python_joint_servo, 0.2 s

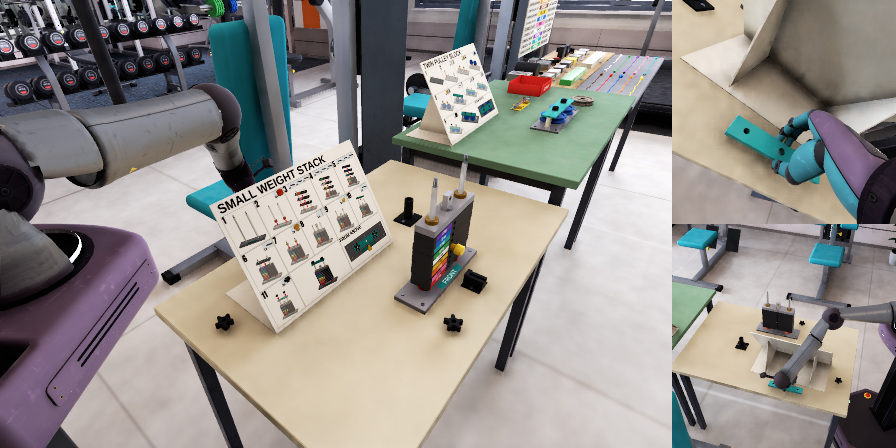R joints 18 97 45 46 100 -86 -26, 602 -111 30, 0 0 -100, -60 -80 0, 26, tips 14 27 124, 24 67 126, 7 68 125, -10 40 59, -21 40 54. Torso joints 833. Base. Camera -231 -385 640, 82 10 -56, 8 -100 -5
arm.servo_j([0.321, 1.694, 0.786, 0.799, 1.754, -1.508, -0.456])
arm.gripper.move(0.026)
arm.move_thumb(0.014, 0.027, 0.124)
arm.move_index(0.024, 0.067, 0.126)
arm.move_middle(0.007, 0.068, 0.125)
arm.move_ring(-0.010, 0.040, 0.059)
arm.move_little(-0.021, 0.040, 0.054)
torso.move(0.833)
base.move(0.000, 0.000, 0.000)

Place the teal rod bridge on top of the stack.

arm.servo_j([0.336, 1.652, 0.794, 0.842, 1.762, -1.527, -0.449])
arm.gripper.move(0.011)
arm.move_thumb(0.020, 0.067, 0.105)
arm.move_index(0.021, 0.045, 0.118)
arm.move_middle(0.005, 0.049, 0.116)
arm.move_ring(-0.010, 0.041, 0.057)
arm.move_little(-0.021, 0.041, 0.052)
